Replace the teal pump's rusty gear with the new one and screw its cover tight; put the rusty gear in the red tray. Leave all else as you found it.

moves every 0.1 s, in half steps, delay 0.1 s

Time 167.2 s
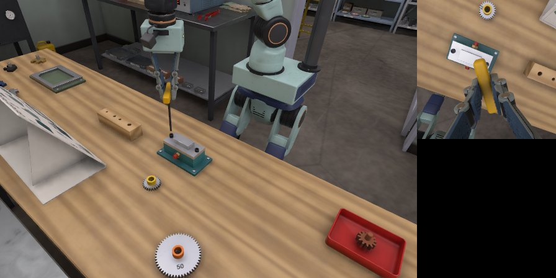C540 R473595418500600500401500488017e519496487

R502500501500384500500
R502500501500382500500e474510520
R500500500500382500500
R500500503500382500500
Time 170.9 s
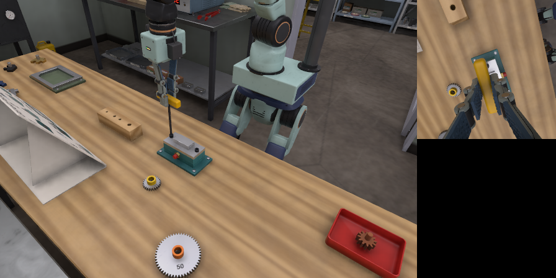C540 R472600418500600500582500558017e527495477

R501504498499620502500
R500504497500616500500e507502495
R500504497497596500500
R498502499497572500500
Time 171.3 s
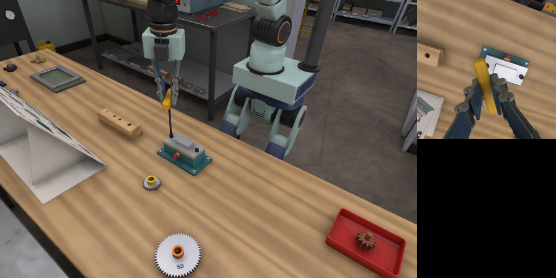C540 R473600418500600501597500475017e529495476

R498494499
R498486499499498502500
R498482499499458502500
R500484500499428502500
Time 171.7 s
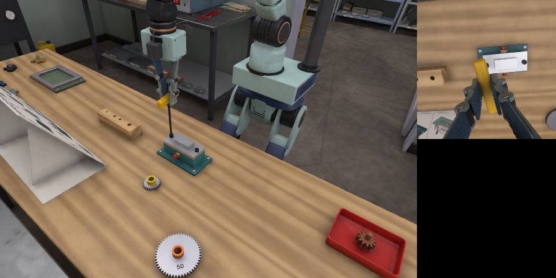C540 R472599418500600500590500457017e529495476

R500488500500406500500
R498492499502390501500
R497494500502386501500
R498494499500382500500
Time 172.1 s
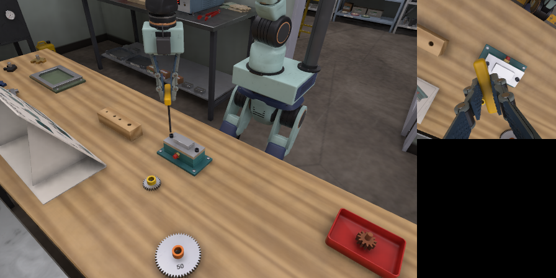C540 R472597418499600499597501523017e529495478

R500496500501384498500
R500498500502384501500
R500500497500384500500
R501500498500380500500e483502512
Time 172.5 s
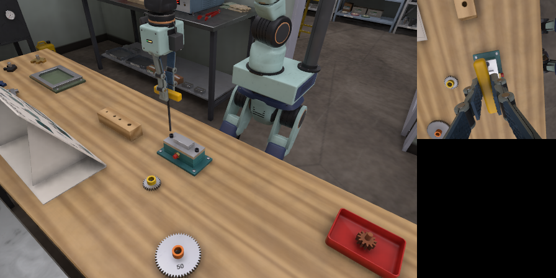C540 R472596418499600500534501594017e526495480

R500500500500382500500
R500500500500384500500
R501500498500384500500
R501500498502382501500
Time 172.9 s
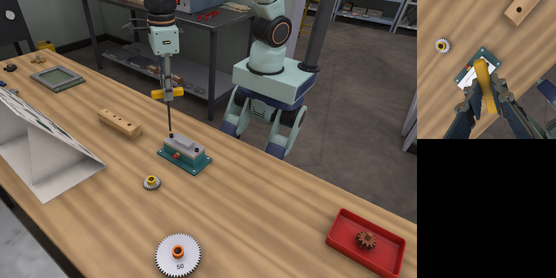C540 R472596418500600499448501585017e523495483

R501500498502382501500
R501500498500382500500
R502500501500380500500e481504518
R502500501500384500500
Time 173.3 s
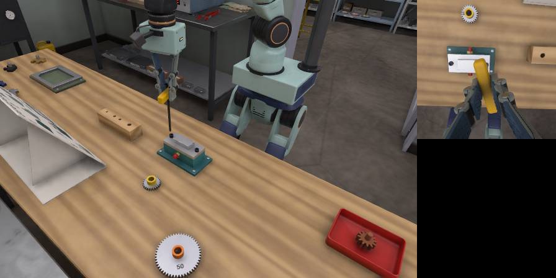C540 R472596417500600500401500513017e520496485

R502500501500382500500
R503500500500382500500
R502500501499382502500
R502500501499382502500
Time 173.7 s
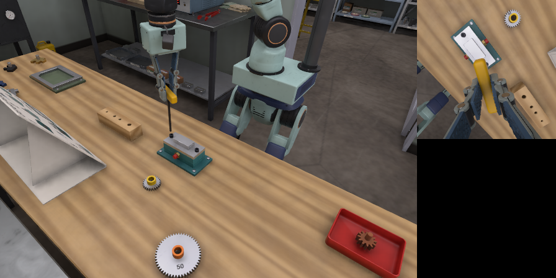C540 R473596418500600500420500439017e517497488

R500500500500384500500e475510519
R500500500500388500500
R499500502500418500500
R502500501500456500500
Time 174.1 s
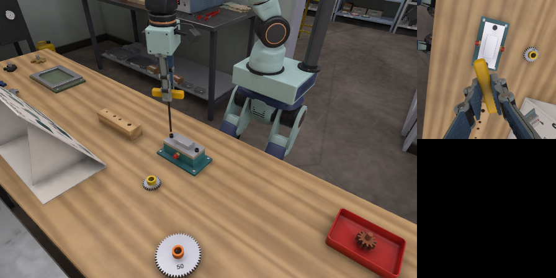C540 R473596418500600500504500400017e512499492

R501500498500480500500
hold
hold
hold
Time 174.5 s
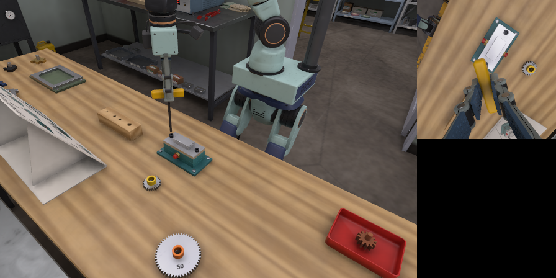C540 R473596418500600500517500402017e511499492

R500510503500504500500
R499522504500506500500
R499524504500506500500
R499520502500506500500
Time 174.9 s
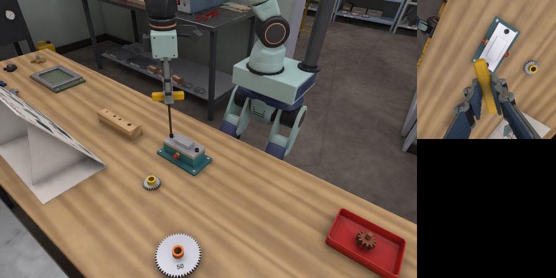C540 R473599418500600500514500401017e510500492

R501512498500528500500
R501504498500556500500
R501504498500584500500
R500504497500606500500
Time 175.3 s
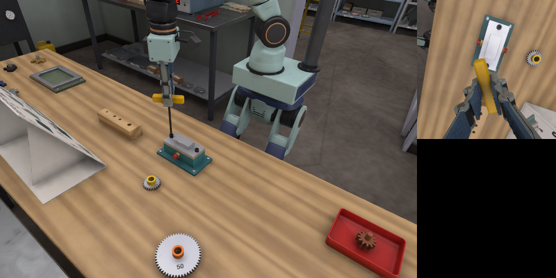C540 R473600418500600499476500403017e513499490

R500504497500618500500
R500504497500618500500e517494485
R500504497500616500500
R497504498500616500500
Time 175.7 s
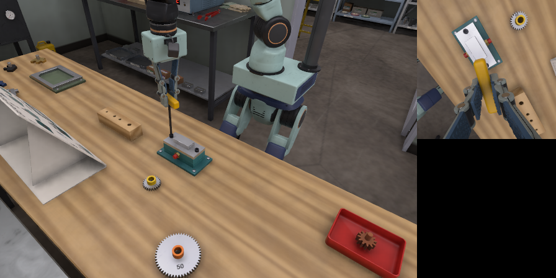C540 R473601418500600500414500448017e516498487

R497504498500618500500
R498504499500620500500
R498504499499618502500
R497504500499616502500
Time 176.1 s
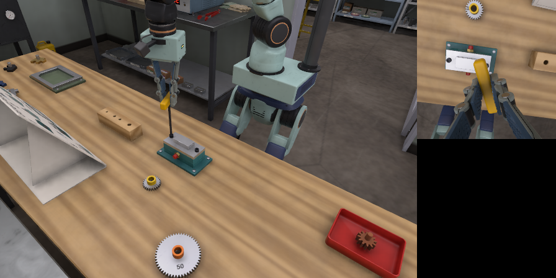C540 R473601418500600500410500544017e521496482

R497502500500618500500
R497502500500620500500
R499504502499620502500
R499502502499618502500e512496494
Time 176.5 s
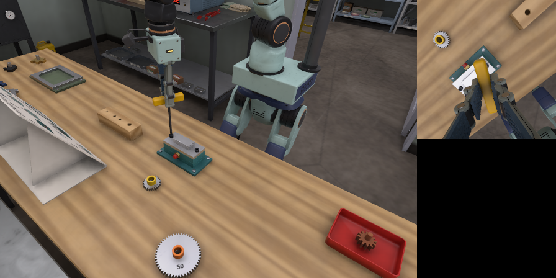C540 R472601418500600500477500597017e524496480

R499502502499618502500
R499502502500616500500
R500502500500620500500
R500502500500618500500
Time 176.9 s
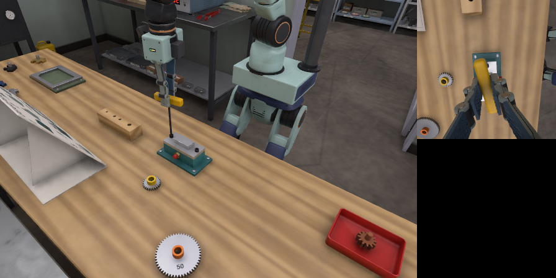C540 R472601418500600500562500579017e526495478

R500502500500618500500
R500502500499618502500
R501502498500618503500
R501502498500612500500
